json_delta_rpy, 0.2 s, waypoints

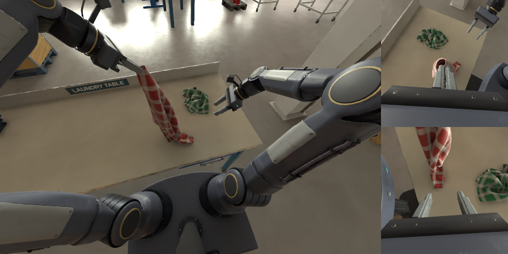R 423 -226 1088, 15 62 -77, 96 -27 -3, 55. L 452 80 1322, 29 -53 -80, -91 -42 -5, 2. Base. Head -12 57. Camera 40 -15 1570, 53 -11 -84, -20 -98 0

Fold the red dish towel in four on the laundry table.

{"right": {"position": {"x": 1.5, "y": 15.2, "z": 4.6}, "rotation": {"roll": 3.7, "pitch": -3.9, "yaw": 4.4}}, "left": {"position": {"x": 2.5, "y": 15.4, "z": 29.9}, "rotation": {"roll": -0.8, "pitch": -5.4, "yaw": -7.0}, "grip": 0.00}, "base": {"forward": 0.0, "left": -0.2, "turn_left": 0.0}}
